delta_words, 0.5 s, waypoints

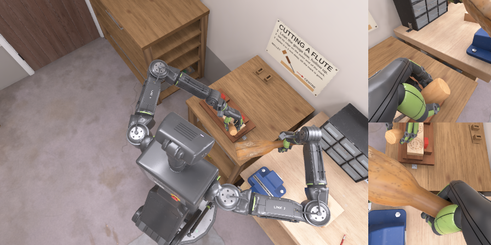R 428 1205 406, -11 90 -43, -11 42 90, 0, tips 14 46 120, 21 43 123, 4 44 123, -12 47 122, -27 47 108. L 228 1294 555, 4 89 -46, -100 0 -8, 32, tips 11 -19 124, 20 -67 126, 5 -67 125, -13 -64 120, -27 -62 109. Base. Camera 2278, -2 91 42, 100 2 0

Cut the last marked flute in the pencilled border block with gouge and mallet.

R down 54 away 88 tipaway 5 cw 14 tipright 6t514535478i496470477m501490493l500499500 L tipaway 0 close 15t506460486i500522492m499511496r500504499l500499500 B500500500
